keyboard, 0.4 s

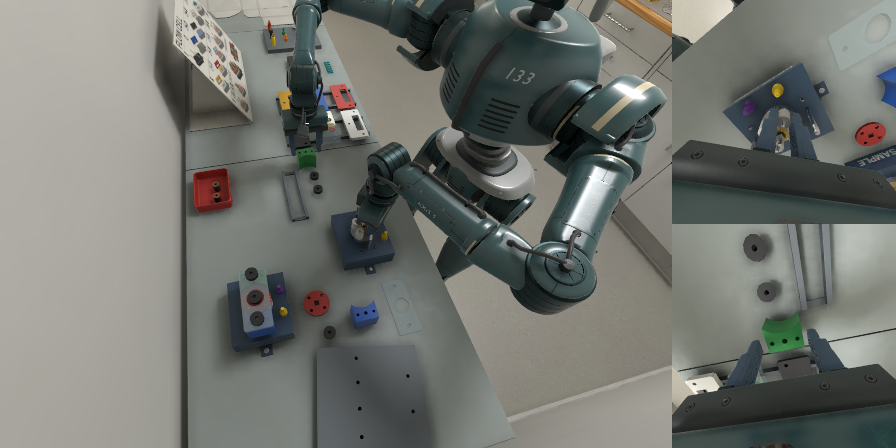R -56 652 690, 0 100 0, -97 0 -25, 60. L 111 633 418, 0 100 0, -49 0 -87, 16. Base. Camera 711, 3 83 56, 100 -4 0

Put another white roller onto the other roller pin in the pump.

R> f13 L> x16
